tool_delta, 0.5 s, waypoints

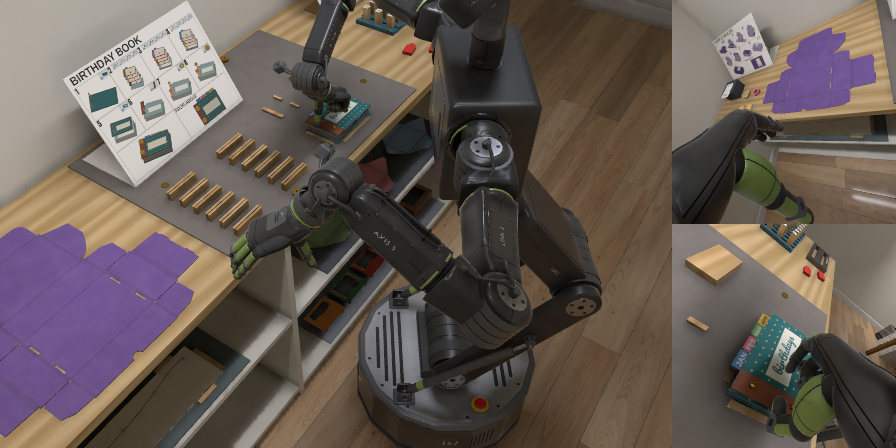R -42 1134 1453, -5 100 3, 59 1 81, 19, tips 17 23 107, 17 70 108, 6 44 65, -10 42 58, -22 41 53. L -116 892 756, 0 100 1, 100 0 -1, 96, tips 15 12 123, 21 -106 124, 4 -106 125, -13 -107 122, -28 -104 102. Base. Camera 1990, -1 73 69, 100 2 0

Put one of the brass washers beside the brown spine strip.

R526630471499494515499t500501500i501500500m500499509r500499506l500499505 L501501499 B500500500
